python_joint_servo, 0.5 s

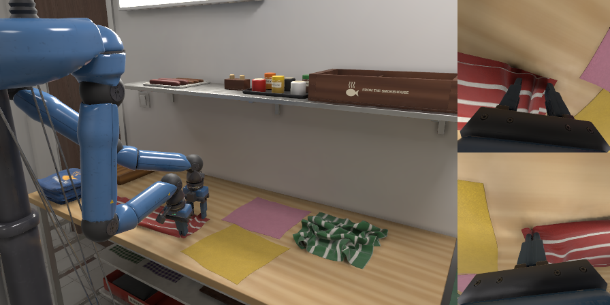R joints -4 -16 113 1 -82 -6, 392 -192 18, 26 3 -96, -17 99 -1, 3. L joints -42 41 38 -3 -77 -129, 523 -161 26, 7 1 -100, 15 -99 0, 48. Torso joints 747. Base. Camera -562 -1021 724, 80 52 -30, 54 -84 -2
right.servo_j([-0.062, -0.281, 1.971, 0.018, -1.424, -0.106])
right.gripper.move(0.003)
left.servo_j([-0.725, 0.721, 0.664, -0.056, -1.347, -2.253])
left.gripper.move(0.048)
torso.move(0.747)
base.move(0.000, 0.000, 0.000)

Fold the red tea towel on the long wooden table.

right.servo_j([-0.060, -0.280, 1.963, 0.019, -1.419, -0.108])
right.gripper.move(0.001)
left.servo_j([-0.730, 0.777, 0.546, -0.061, -1.296, -2.283])
